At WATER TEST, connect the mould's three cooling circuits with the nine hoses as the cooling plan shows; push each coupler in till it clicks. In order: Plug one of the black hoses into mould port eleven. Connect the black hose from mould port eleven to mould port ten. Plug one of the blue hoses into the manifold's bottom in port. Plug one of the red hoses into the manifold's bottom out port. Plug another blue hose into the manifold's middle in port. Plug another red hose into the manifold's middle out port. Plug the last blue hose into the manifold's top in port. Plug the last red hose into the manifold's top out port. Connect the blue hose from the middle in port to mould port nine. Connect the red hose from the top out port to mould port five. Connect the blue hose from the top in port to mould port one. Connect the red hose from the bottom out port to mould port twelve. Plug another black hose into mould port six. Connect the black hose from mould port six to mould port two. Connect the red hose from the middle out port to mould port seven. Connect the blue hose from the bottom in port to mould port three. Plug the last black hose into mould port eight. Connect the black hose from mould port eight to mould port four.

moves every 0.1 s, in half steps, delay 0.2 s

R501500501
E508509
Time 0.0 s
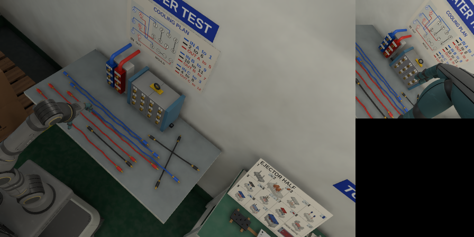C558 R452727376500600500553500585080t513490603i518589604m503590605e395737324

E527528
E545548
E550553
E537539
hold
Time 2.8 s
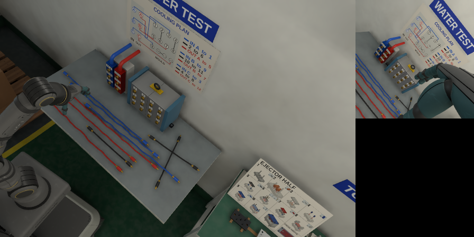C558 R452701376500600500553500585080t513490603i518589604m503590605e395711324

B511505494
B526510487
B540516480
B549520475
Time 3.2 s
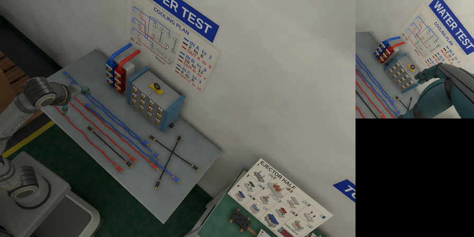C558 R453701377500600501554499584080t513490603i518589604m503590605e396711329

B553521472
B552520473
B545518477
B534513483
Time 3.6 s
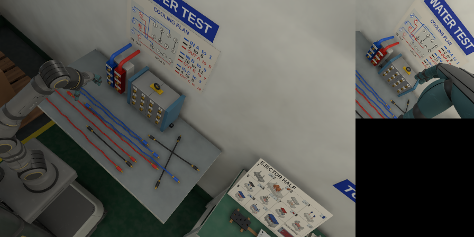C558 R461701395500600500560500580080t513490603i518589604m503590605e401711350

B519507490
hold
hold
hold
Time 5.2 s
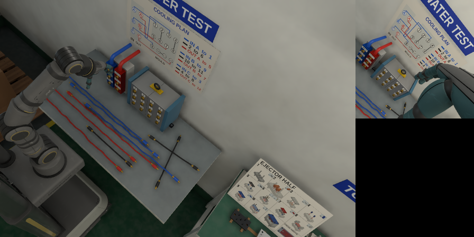C558 R467701404500600500563500578080t513490603i518589604m503590605e408711353

Re525504474
Re528506474
Re530508474
Re535508475
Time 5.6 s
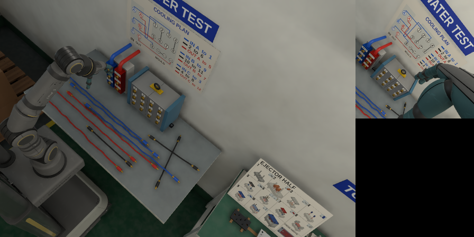C558 R467701404500600500563500578080t513490603i518589604m503590605e413712348

Re540510476
Re544512477
Re547514480
Re548514484
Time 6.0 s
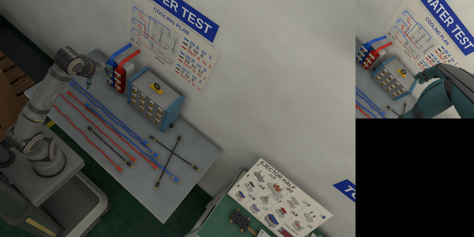C558 R467701404500600500563500578080t513490603i518589604m503590605e419714344

Re551516487
Re555518491
Re558520497
Re558520503
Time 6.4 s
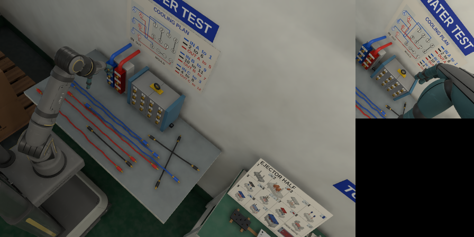C558 R467701404500600500563500578080t513490603i518589604m503590605e429717341

R503506500500502500500t500503501i500497501m500497500e554522501
R507528496501510501500t500509501i500491501m500491500e539526480
R514554492501522501500t500512501i500489501m500488500e522530454
R520582486503540503500t500512500i500488500m500488500e504534432
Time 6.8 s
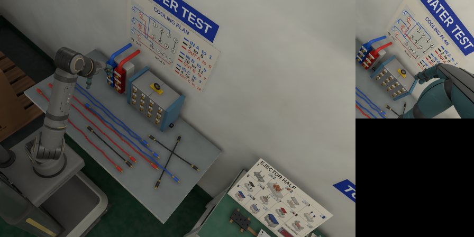C558 R467702404500600500563500577080t513491604i518588605m503588605e438721341

R523600484504554502500t500511500i500490500m500488500e492536425
R524612482506564503500t500511500i500489500m500488500e479534429
R524612482507568502500t500513500i500489500m500488500e469526438
R523608484507570502500t500512500i500489500m500488500e462516454
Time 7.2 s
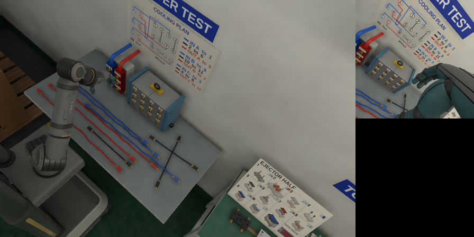C558 R471717402499600502581499559055t513505605i518573606m503573605e438727328

R523604484508572500500t500511500m500493500e458506468
R522600485508572500500t501508499i500493499m500497499e458496482
R522596485508572500500t500499500i500497500m500498500e461488493
R520592486507572499500t500499500m500499500e463480508
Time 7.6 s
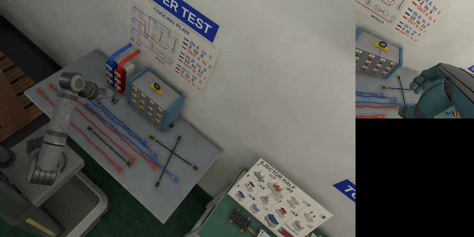C558 R475736399501600507598498519029t513519605i518561606m503561605e431729321

R520590486506574497500t501512497i500491498m500495499e466474519
R519588488507574496500t500502500i500499500m500498500e470468532
R519588488506574494500t500510498i500493498m500496499e475464543
R517586486506572494500t499495501i500504501m500500501
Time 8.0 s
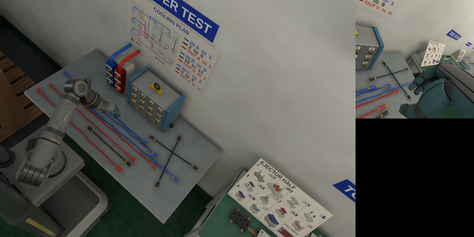C558 R478753396506599510596497474019t513524604i518555605m504558605e424725324

R519586488506572494500
R519586488504572493500
R519586488504572493500
R519586488502572493500
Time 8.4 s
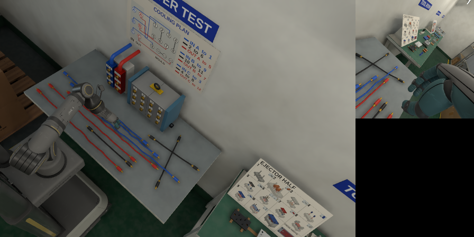C558 R482769394514599510575496434021t513523604i518557605m504557605e420717336

R519588488502572493500
R520590489502574493500
R520590489500572492500
R520590489500572492500
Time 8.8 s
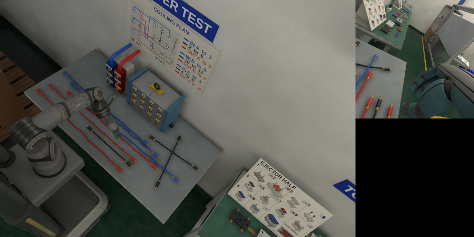C558 R485785391521598503539494408024t512521604i518558605m504557605e418711360

R522594488499572490500e503552683
R523600486497572491500
R524606488497572491500
R523612486497570494500
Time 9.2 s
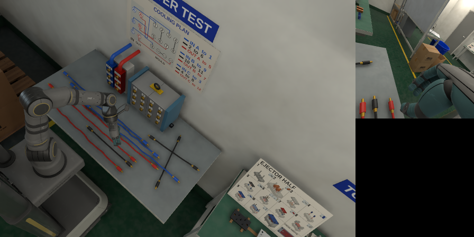C558 R489801389525596492494493400024t512521604i518558605m504557605e418719392

R522614488497566494500
R517604489499556496500
R513590490499544496500
R507570493500530497500
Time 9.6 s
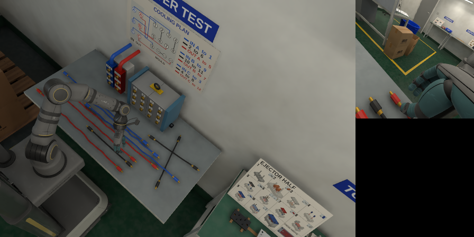C558 R493821386523595478453492412024t512521604i518558605m504557605e431736409

R504552496500518500500
R503530500500510500500
hold
hold
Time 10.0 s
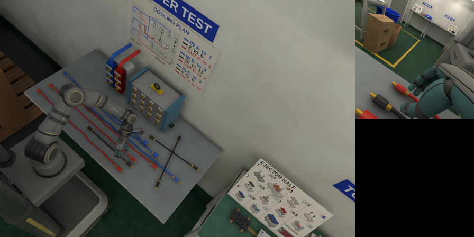C558 R494834385520594474437492423024t512521604i518558605m504557605e438745412

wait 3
R501498499
hold
R501498499
hold
hold
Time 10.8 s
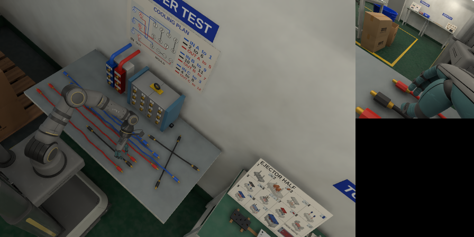C558 R494834385520594474436492423024t512521604i518558605m504557605e438745413

R519510491500498500500
R536520482499498499500
R540532478
R532538484499498496500
R517538489
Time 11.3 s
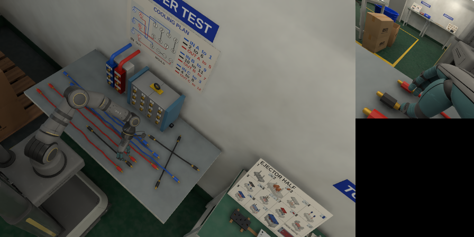C558 R499837383520594473437491423024t512521604i518558605m504557605e442749412

R509534495
R503522497500500500500
hold
R500502500
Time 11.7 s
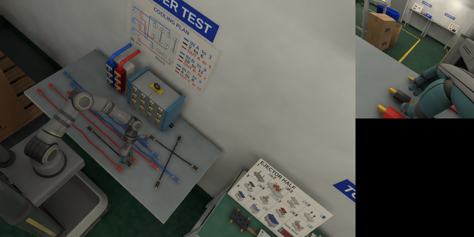C558 R501843381522594473437492422024t512521604i518558605m504557605e444754413

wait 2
R500500500
R500502500
R500504500
R500506500
R501506499
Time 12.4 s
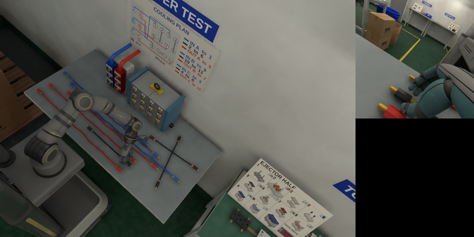C558 R501844381521594473437492423024t512521604i518558605m504557605e444754413

R501506499
R501506501
R501506501
R500506500
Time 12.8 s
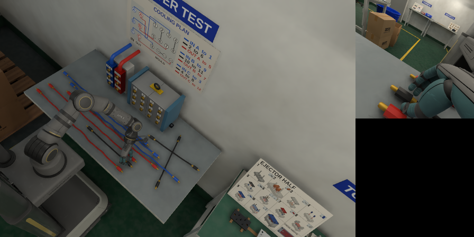C558 R501845381521594473437492423023t513521604i518558605m504557605e445755413

R500506500
R500506500
R500506500
R501506499
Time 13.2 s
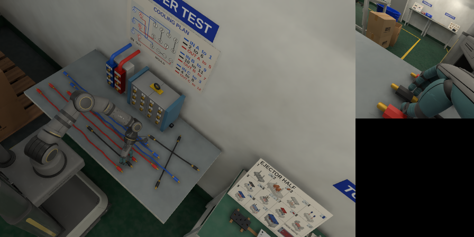C558 R501846381522594473437492423023t513521604i518558605m504557605e445755413

R501506499i500499500
R501506501
R500500500
hold
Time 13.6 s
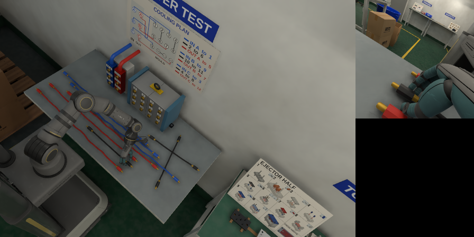C558 R501847381521594473437492423024t513521604i518558605m504557605e445756413

hold
Ri500498500
hold
hold
R501498499i500499499
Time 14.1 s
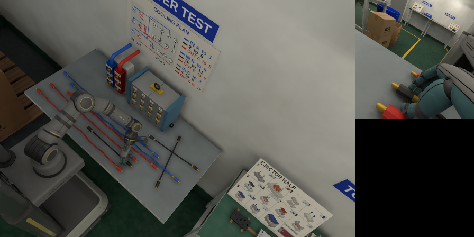C558 R501847381521594473437492423023t513521604i518557606m504557605e445756414

R501496499
hold
R500496500
Ri500501501
hold
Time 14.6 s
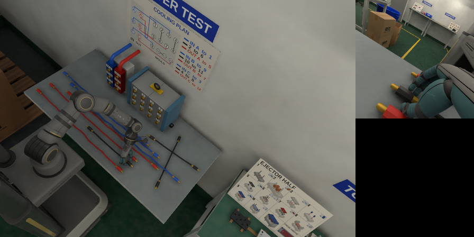C558 R501847381521594473437492422023t513521604i518556605m504557605e445756413

hold
Rt500502500i500497500m500497500
Rt500504501i500494500m500495500
Ri500494500m500494500
Rt500505500i500494500m500494500
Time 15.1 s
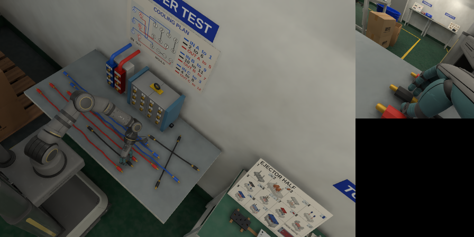C558 R501846381521594473437492423020t513522604i518555606m504555606e445755413

Rt500506500i500499500m500494500
Rm500496499
Rt501509497i499493497
Rt501516494i499487495m500495497
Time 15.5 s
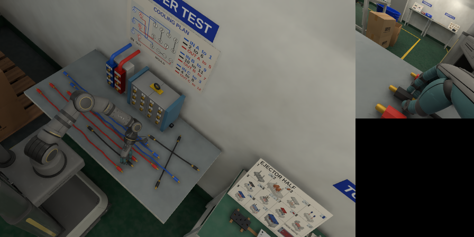C558 R501846381521594473437492423013t513526605i518552606m503550606e445755413

Rt502519492i499485494m500494496
Rt502520493i499486495m500493497
R500498500t502519493
R500484500
